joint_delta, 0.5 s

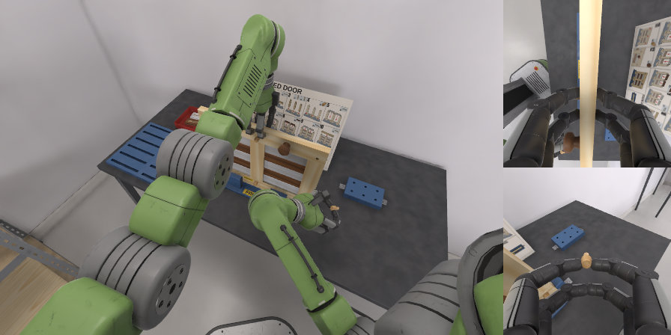R joints -23 -41 64 84 69 140 -59, 392 -282 913, 17 -79 -59, -98 -17 -4, 8, tips 19 -12 131, 18 12 131, -18 5 129, -18 -5 129. L joints -30 63 27 19 125 142 -60, 617 -113 1055, 0 -1 -100, 82 -57 0, 15, tips 18 16 146, 18 -15 146, -18 -14 146, -18 16 146. Torso joints 689. Base. Head -9 52. Camera 108 -13 1529, 61 -9 -78, -15 -99 0

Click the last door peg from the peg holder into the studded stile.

R369451469566463379547492t499518486i500470475m500475479r500525480 L500500500500499500500486t500468482i500542471m500543470r500455470 B500500500
